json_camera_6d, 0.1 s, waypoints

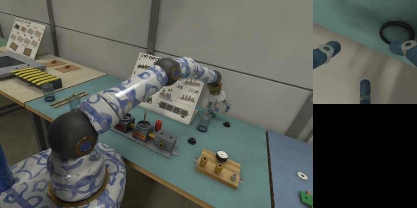R 361 17 998, 38 56 74, -71 -34 62, 77, tips 0 -46 147, 40 24 147, -40 24 147. Base. Camera 510, 13 -87 -48
{"arm": {"position": [0.361, 0.017, 0.998], "rotation": [-0.593, 0.759, -0.269, -0.712, -0.338, 0.616], "gripper": 0.077, "thumb": [0.000, -0.046, 0.147], "index": [0.040, 0.024, 0.147], "middle": [-0.040, 0.024, 0.147]}, "base": [0.000, 0.000, 0.000]}

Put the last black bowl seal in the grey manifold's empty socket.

{"arm": {"position": [0.361, 0.036, 1.011], "rotation": [-0.591, 0.762, -0.266, -0.712, -0.338, 0.615], "gripper": 0.076, "thumb": [0.000, -0.046, 0.146], "index": [0.040, 0.024, 0.147], "middle": [-0.040, 0.024, 0.147]}, "base": [0.000, 0.000, 0.000]}
